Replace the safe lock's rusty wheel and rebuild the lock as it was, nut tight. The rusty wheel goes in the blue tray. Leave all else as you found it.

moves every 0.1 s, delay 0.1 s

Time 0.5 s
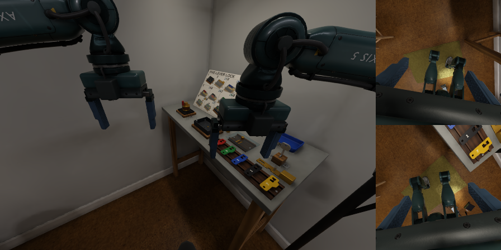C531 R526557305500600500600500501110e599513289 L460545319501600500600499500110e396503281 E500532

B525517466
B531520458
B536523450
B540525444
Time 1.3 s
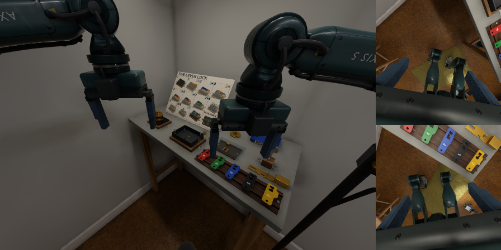C531 R526557305500600500600500501110e599513288 L460545319501600500600499500110e396503277 E500532

B555533424
B556534423
B556534423
B556534424
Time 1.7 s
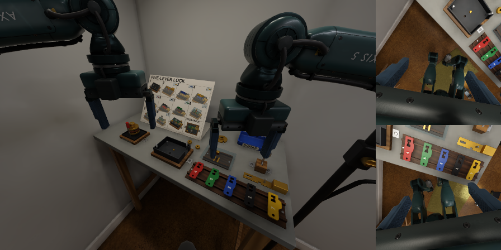C532 R526557305500600500600500501110e599513288 L460545319501600500600499500110e396503276 E500532

B554533426
B552531429
B549530433
B545528437
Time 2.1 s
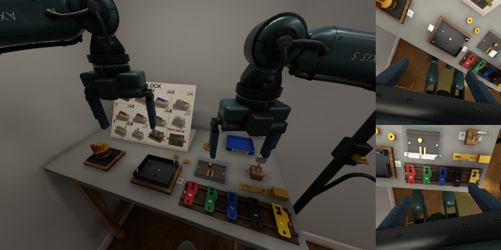C532 R526557305500600500600500501110e599513288 L460545319501600500600499500110e396503277 E500532

B541526443
B536523449
B531520457
B525517464
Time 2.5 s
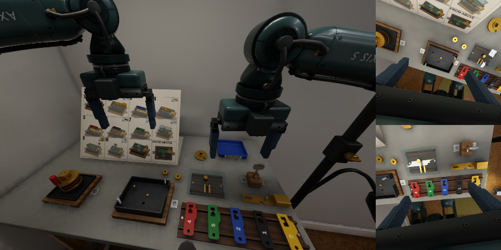C532 R526557305500600499600500501110e599513288 L460545319501600500600499500110e396503278 E500532

B519513472
B513509481
B508505490
hold
